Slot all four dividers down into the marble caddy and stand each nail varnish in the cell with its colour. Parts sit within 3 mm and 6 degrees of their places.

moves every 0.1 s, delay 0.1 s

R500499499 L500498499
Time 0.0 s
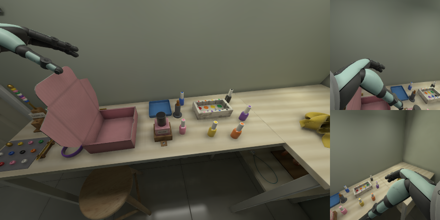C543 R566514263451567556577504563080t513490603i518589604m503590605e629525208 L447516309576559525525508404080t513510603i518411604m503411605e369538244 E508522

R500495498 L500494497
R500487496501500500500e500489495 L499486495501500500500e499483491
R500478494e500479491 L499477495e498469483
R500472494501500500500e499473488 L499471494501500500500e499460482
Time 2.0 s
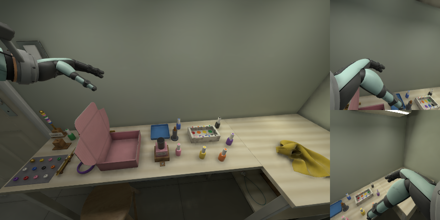C535 R568523279451567556578503563080t513490603i518589604m503590605e630531213 L450525326577559525525508403080t513510603i518411604m503411605e371531246 E508522

B542460511
B542460511
B540462510
B535467509
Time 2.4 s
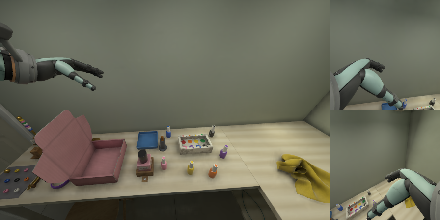C535 R568523279451567556577504563080t513490603i518589604m503590605e629530213 L449525325577559525525508403080t513510603i518411604m503411605e370532246 E508522

B528474507
B519482505
B508491503
hold
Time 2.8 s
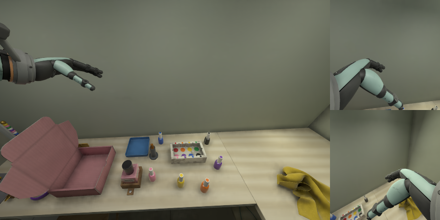C535 R567523278450567556577505563080t513490603i518589604m503590605e628530212 L449525325576560525525508403080t513510603i518411604m503411605e369533245 E508522

hold
hold
L501500502
hold
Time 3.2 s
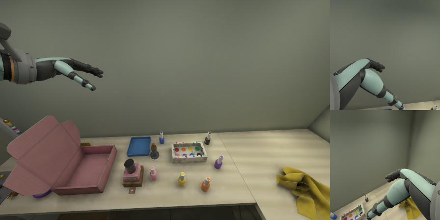C535 R568523279451567556577504563080t513490603i518589604m503590605e630530214 L449525326577559525525508403080t513510603i518411604m503411605e371532247 E508522

hold
hold
hold
hold
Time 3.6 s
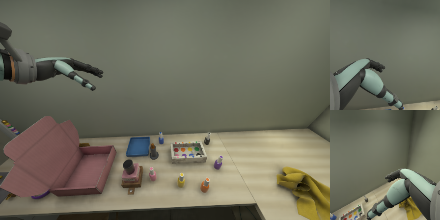C535 R568523279451567556577504563080t513490603i518589604m503590605e630530214 L449525325577559525525508403080t513510603i518411604m503411605e371532246 E508522

hold
E510513
E528535
E544554
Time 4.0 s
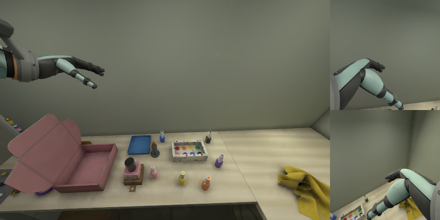C538 R570522277453567558580504560080t513490603i518589604m503590605e629529209 L453524328578559522521508403080t513510603i518411604m503411605e372531252 E510525

E546556
E532539
hold
hold
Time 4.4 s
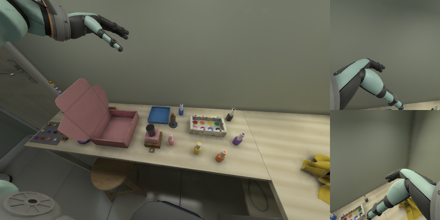C548 R577518267463567564588504547080t513490603i518589604m503590605e625525191 L470520336580559509506508401080t513510603i518411604m503411605e378527273 E519536

hold
hold
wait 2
L489501498500501502500t500497501i500503501m500503500
L476505497499501505500t500492501i500509501m500509500
